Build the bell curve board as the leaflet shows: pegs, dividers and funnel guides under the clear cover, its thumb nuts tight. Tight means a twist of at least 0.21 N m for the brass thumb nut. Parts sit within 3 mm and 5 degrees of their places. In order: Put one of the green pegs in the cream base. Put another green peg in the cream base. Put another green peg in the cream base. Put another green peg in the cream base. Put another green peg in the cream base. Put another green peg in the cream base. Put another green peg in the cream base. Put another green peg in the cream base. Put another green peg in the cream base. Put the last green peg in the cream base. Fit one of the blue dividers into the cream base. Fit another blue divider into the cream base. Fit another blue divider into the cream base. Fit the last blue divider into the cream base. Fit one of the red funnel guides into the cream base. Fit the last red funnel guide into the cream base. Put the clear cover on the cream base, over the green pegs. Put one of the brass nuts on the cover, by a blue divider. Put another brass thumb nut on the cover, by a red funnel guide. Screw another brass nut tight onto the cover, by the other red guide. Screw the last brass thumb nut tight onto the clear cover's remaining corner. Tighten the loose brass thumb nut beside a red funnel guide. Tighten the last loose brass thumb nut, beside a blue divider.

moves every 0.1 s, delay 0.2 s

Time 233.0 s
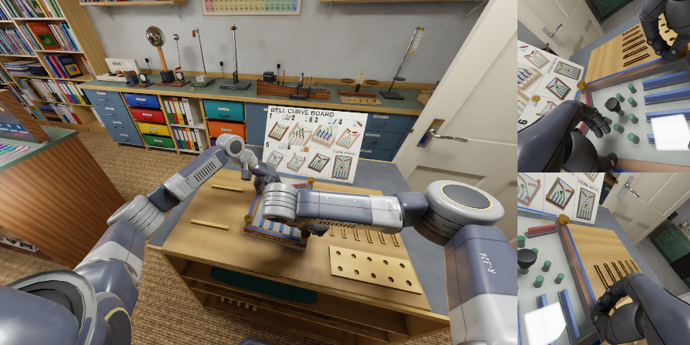C540 R533620325501600502591499542000t525546620i524555625m507561626r490543556l478542551e583564298 L505621366499600499403499476030t515475624i523431625m506429625r490459565l479461558e424592315

Rt493498499i500500499m499494496r500499502l501498502
Rt491479503i501513501m500508498r500499504l501497507
Rt490470504i501517501m501513499r500498506l500498505
Rt489468505i500518501m501515500l500499503
Rt488468505i500510500m500509501l500500502
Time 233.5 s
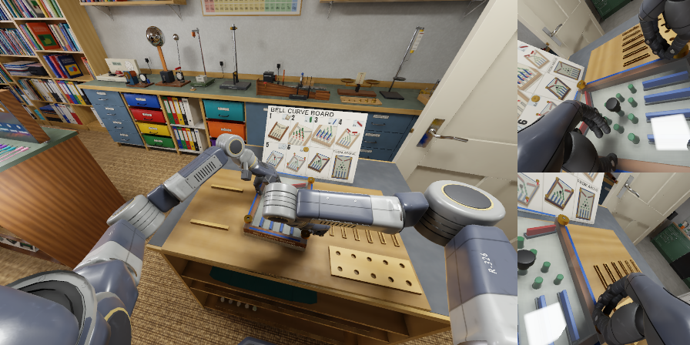C540 R533620325500600503591498541008t524543618i524566626m506567624r490541560l478539556e583564298 L505621366499600500403499476030t515475624i523431625m506429625r490459565l479461558e424592315

Rt493484501m500503500r500500502
Rt500499501r500500502
Rt502505501r500500502l501500502
Rr500500502
Rt501504500i500499500
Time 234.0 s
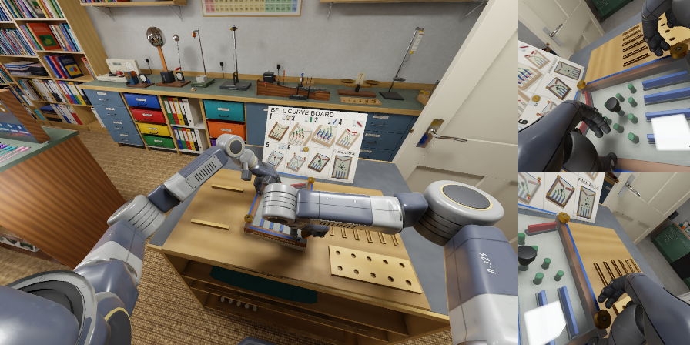C540 R533621325500600501591499542046t514514624i524576626m506575625r490541564l478539558e583564299 L506621367500600500403499476030t515474624i523430625m506429625r490459565l479461558e424592316

Rr500500501
hold
R500500499t500501500i500498500
R500499496499500500500t501507499i500496499m500497499r500500499l500500499
R500499495499493500500t500502500i500498500m500499500r500500501l500500501e504484498 Le501503499
R500500497499474500500t501508499i500495499m500496499r500500499l500500499e514457492
R501500499499459500500t500498500i500501500m500500501r500500501l500500501e525457484
